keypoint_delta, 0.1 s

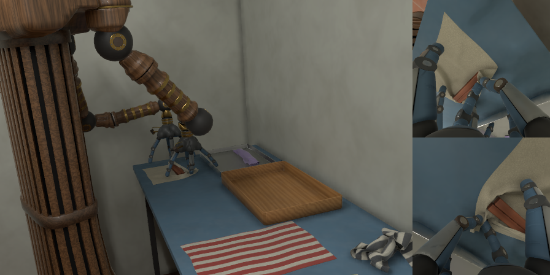R -135 706 2004, 1 100 0, -25 0 97, 0, tips 0 -8 180, 119 0 176, 1 9 180, -132 0 168. L -235 670 2127, 4 98 -17, -24 17 95, 0, tips 0 9 180, 116 0 177, 0 -9 180, -116 0 177. Base. Camera 725, -2 26 97, 100 8 0

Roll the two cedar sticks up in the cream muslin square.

R500500498499501495497501504t500520487i499500500m499470480r507500504 L500500500t500476484i501500500m500532477r500500501 B500500500
